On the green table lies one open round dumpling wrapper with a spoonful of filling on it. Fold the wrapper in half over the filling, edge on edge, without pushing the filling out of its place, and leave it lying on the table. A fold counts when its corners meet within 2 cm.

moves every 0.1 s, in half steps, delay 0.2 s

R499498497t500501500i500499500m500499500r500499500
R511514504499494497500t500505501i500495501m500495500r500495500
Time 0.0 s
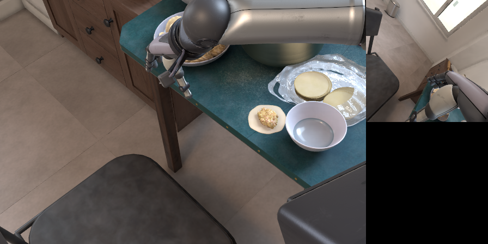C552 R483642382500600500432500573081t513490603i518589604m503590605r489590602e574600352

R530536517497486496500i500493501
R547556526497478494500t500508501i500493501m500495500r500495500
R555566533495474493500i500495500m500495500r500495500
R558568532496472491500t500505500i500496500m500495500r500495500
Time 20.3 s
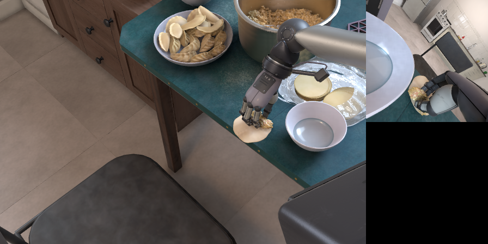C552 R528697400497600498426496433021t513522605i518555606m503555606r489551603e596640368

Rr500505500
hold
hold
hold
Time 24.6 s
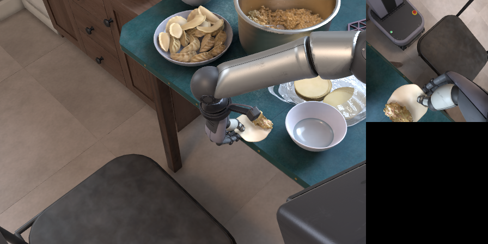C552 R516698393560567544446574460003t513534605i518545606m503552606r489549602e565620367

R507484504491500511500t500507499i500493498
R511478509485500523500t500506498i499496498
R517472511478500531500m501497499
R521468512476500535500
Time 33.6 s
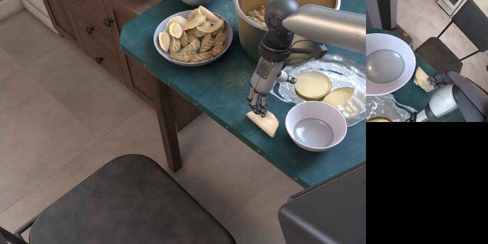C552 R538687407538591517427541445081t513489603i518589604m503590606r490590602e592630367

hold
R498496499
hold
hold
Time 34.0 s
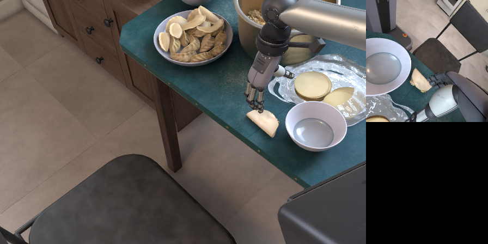C552 R537684407538591517427541445081t513489603i518590604m503589606r490590602e591628367

R472488505
R442480514
R417476525
R411478533
R421484531
R440490526
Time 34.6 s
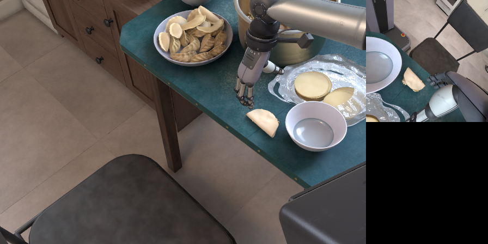C552 R527681410538591517427541445081t513489603i518590604m503589606r490590602e578626369

R464494515
R483496506
hold
hold
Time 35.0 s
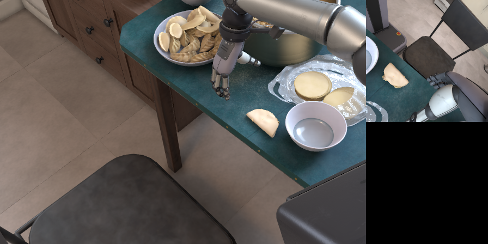C552 R518679415538591517427541445081t513489603i518590604m503589606r490590602e567626369

hold
R535506483503498502500e557500500
R569514467507496504500e609500494
R594520454510494508500e643508486
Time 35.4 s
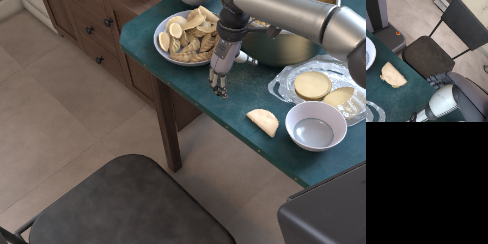C552 R518680415538591518427541445081t513489603i518590604m503589606r490590602e569626369

R600522448511494509500e646520476
R598524447510494508500e638536469
R592524450508494507500e627554465
R568528460504496505500
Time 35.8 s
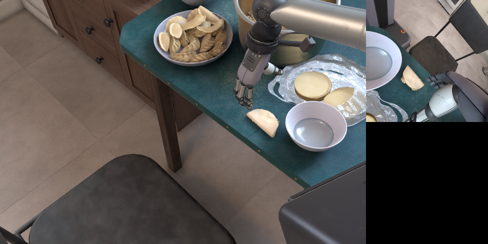C552 R535683407533591525427541445081t513489603i518590604m503589606r490590602e593629366

R541530475
R518528487
R507526495500500500500
R501520498
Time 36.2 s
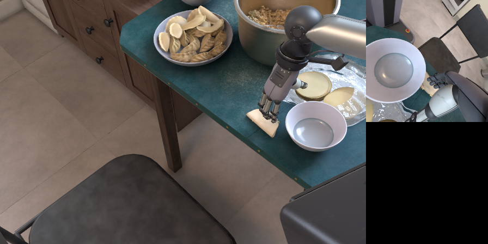C552 R544688402530591527427541445081t513489603i518590604m503589606r490590602e605636363

R501516498
hold
Rm500501500
hold
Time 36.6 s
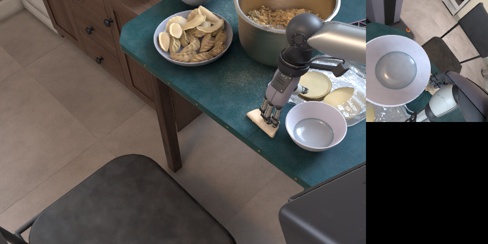C552 R544691402530591527427540445081t513489603i518590604m503589605r490590602e606637362

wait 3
R498494499m500501499
R498486499
R497474501r500500499
R492464502
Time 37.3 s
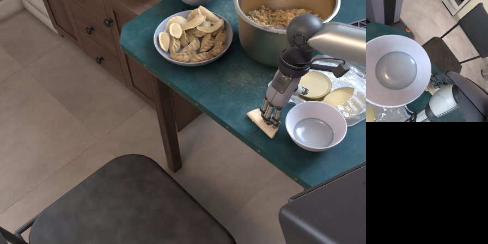C552 R544691402530592527427540445081t513489603i518590604m503590605r490590602e606637362

R480458507m500500501
R464456515m500499501r500500501
R449464522r500500501
R441474524
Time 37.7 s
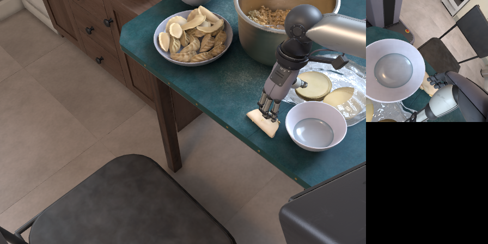C552 R542685403530591527427540445081t513489603i518590604m503590605r490590602e603633363

R454484518
hold
hold
hold
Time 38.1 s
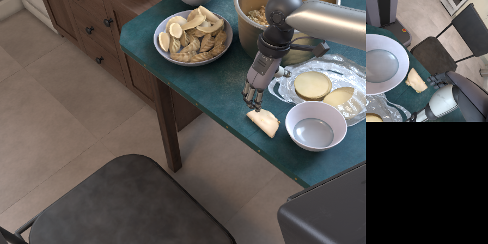C552 R534681407530591527427540445081t513489603i518590604m503590605r490590602e594628366

hold
R471492507
R441484515
R416478524
R408480529
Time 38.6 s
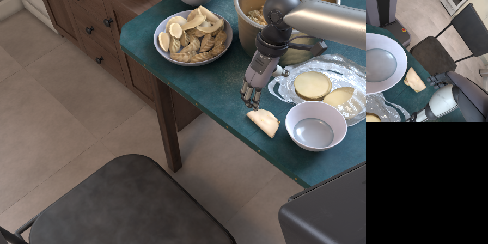C552 R532681408530591527427540445081t513489603i518590604m503590606r490590602e590627366

R415486528
R432490524
R457494515
hold
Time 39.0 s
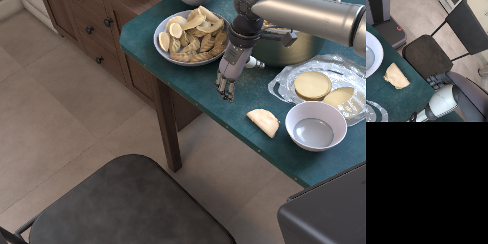C552 R519678412531591527427541445081t513489603i518590604m503590606r490590602e577624368

hold
hold
hold
hold
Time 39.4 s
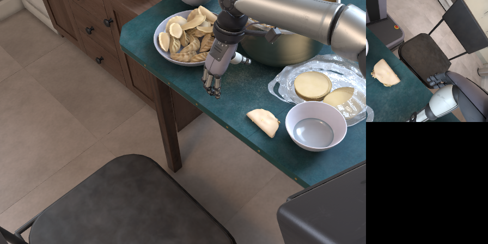C552 R513677414530591527427540445081t513489603i518590604m503590606r490590602e570624369

hold
hold
hold
hold
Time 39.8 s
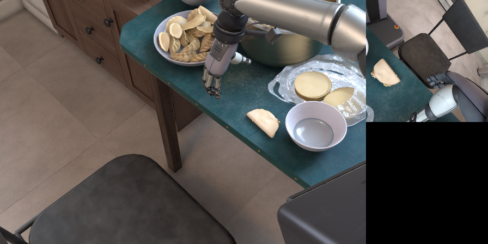C552 R513677414530591527427540445081t513489603i518590604m503590606r490590602e570624369

hold
hold
hold
hold
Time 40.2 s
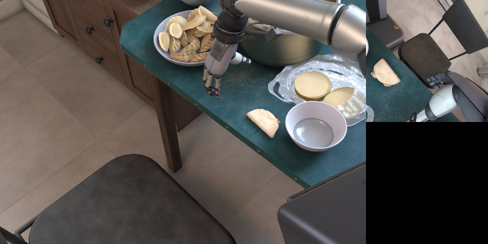C552 R513677414530591527427540445081t513489603i518590604m503590606r490590602e570624369

done
